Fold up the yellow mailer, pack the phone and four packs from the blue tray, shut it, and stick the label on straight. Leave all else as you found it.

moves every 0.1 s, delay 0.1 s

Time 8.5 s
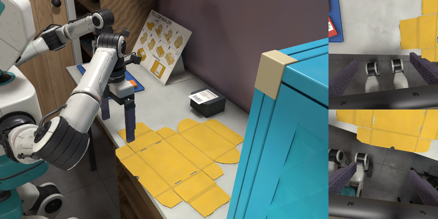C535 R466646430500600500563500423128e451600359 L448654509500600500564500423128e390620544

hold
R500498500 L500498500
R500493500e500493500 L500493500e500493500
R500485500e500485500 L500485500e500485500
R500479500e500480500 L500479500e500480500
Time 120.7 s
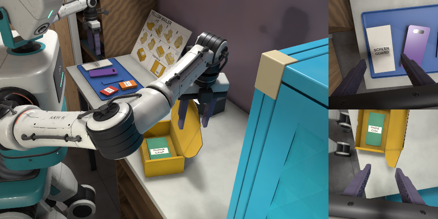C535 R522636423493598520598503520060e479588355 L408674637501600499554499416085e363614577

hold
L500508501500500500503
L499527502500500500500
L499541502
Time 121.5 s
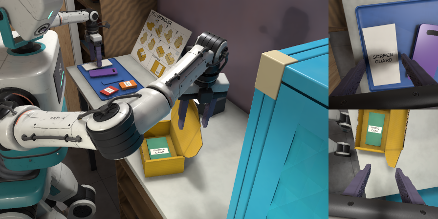C535 R522636424493598520598503520060e479588355 L407693638500600500554500416088e364615578

hold
hold
hold
L499502500499500500460
L499502500499500500460
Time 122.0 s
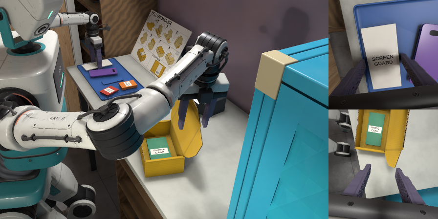C535 R522636423493598520598503520060e479588355 L407695638500600500554500416088e364615578

L499502500500500500460
hold
L500502500499500500490
L500502500499500500490
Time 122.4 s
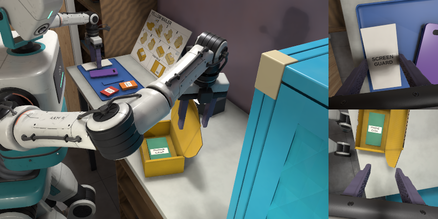C535 R522636423493598520598503520060e479588355 L407695639500600501554500416075e364615578

L501492499499500500490
L502466497499501500500
L506450488500504500500
L515458469500509500500
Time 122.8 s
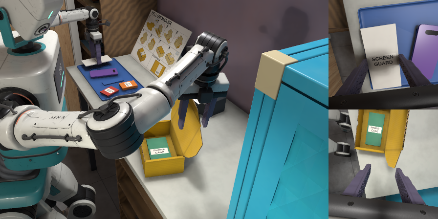C535 R522636424493598520598503520060e479588355 L409683636501600500552500414075e362614577

L523474454500514500500e484506493
L527487446499517500500e488508494
L529494442499518500500
L530496441499518500500
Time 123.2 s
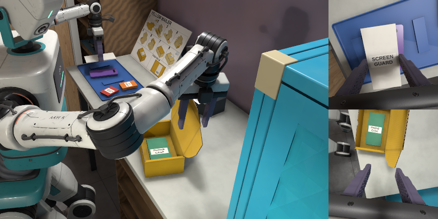C535 R522636424493598520598503520060e479588355 L420675614501600501530501404075e355617574

L530496441499518500500
L530496441498518500500
L530496442498518500500e516497507
L530496442499519500500e522496509
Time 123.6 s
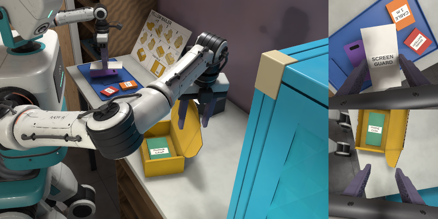C535 R522636423493598520598503520060e479588355 L433673588500600501503501400075e359615576

L530496441499519500500e526493510
L530496441499518500500e532491511
L530496442499518500500
L530496442499518500500
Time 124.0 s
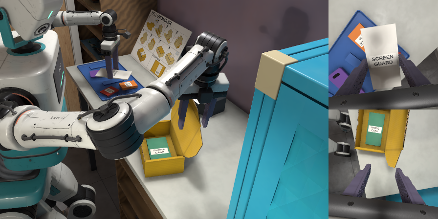C535 R522636424493598520598503520060e479588355 L444672565500600501478501402075e369613579

L530496441499518499500
L530497441499518499500e556483501
L530496442499518500500
L530496443500518500500
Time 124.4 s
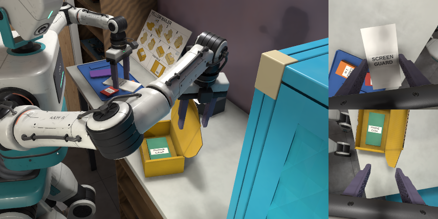C535 R522636424493598519598503520060e479588355 L457670539500600501452501412075e391606582

L530498442499518500500
L531498442499518499500
L531498442499518499500e560488471
L531499442499518499500e557489465
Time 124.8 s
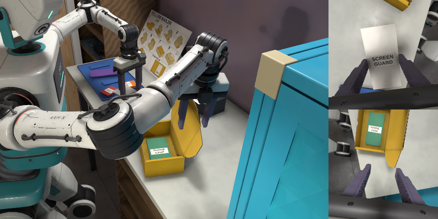C535 R522636424493598519598503520060e479588355 L470669514500600501430500429075e420600574

L531500442499518499500e554493459
L531502442499519499500e549497456
L532503443499519499500
L533504443500518499500
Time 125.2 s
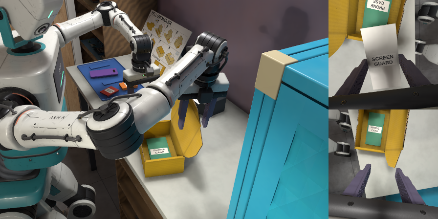C535 R522636424493598519598503520060e479588355 L483670488500600500413500451075e444597556

L533506443500518499500
L532507443499518499500e529506444
L527506452499515498500e520505453
L515503475499508498500e509504476
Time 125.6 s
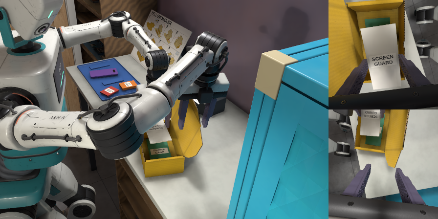C535 R522636423493598520598503520060e479588355 L496672463499600500403499476075e460599531

L505501494e502500494
Le500500501
hold
hold
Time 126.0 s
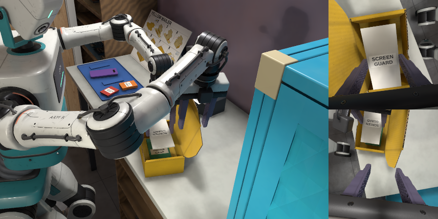C535 R522636424493598520598503520060e479588355 L499673459501600500402500480075e462600525

L501520500
L501539500
L500542500
L500535500
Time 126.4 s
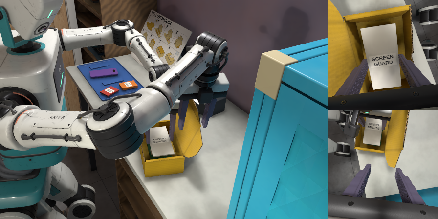C535 R522636424493598520598503520060e479588355 L499686459500600500402500480075e463607525

L500526500e502511497
L500517500
L500509500
hold
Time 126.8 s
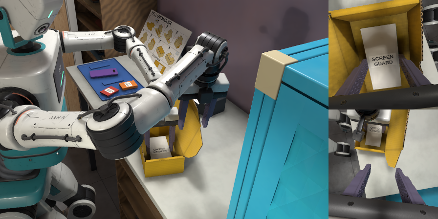C535 R522636423493598520598503520060e479588355 L499694459500600500402500480075e463611524

hold
hold
L500500500500500500500
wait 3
L500500500500500500514
L500500500500500500512
hold
hold
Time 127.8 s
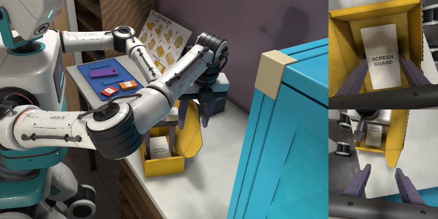C535 R522636424493598520598503520060e479588355 L499694459500600500402500480075e463611524

hold
hold
L500490500
L500464501
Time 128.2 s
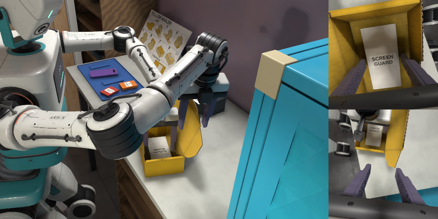C535 R522636424493598520598503520060e479588355 L499694459500600500402500480087e463610524

L495447508500498500500
L486450524501493500500e488470527
L477464540501487500500e480476542
L471482551500483500500e473487551
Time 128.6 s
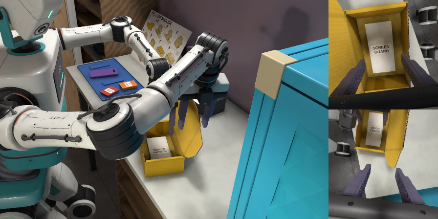C535 R522636423493598520598503520060e479588355 L496675464501600500403501476087e461601530

L468494557500482501500e466496555
L468499559500482502500e461498552
L468500559500481501500
L467500559500481501500
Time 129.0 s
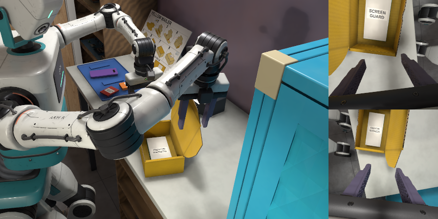C535 R522636424493598520598503520060e479588355 L483670488501600499413501451087e446597554

L468501559500481501500
L468502560501481502500
L468502560501481502500e438507529
L469502560501481501500e435509523
